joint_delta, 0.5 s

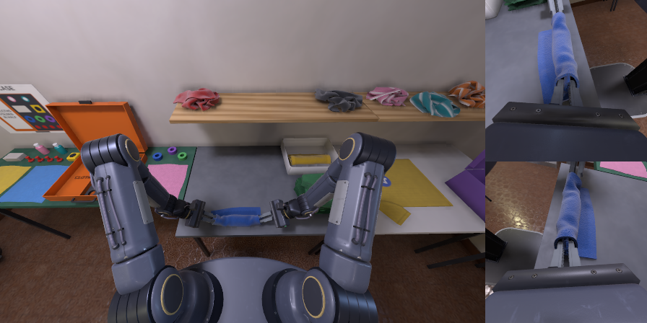R joints 7 54 -13 120 70 42 172, 354 -86 36, -1 77 -64, 97 17 19, 8. L joints 11 53 -18 117 64 48 172, 354 133 34, 0 -77 -64, -97 17 -20, 10. Torso joints 521. Base. Head 0 48. Camera 52 0 773, 67 0 -74, 0 -100 0

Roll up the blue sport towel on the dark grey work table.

R499500499498499501504497 L489483417481470575502513 B500500500 E501500
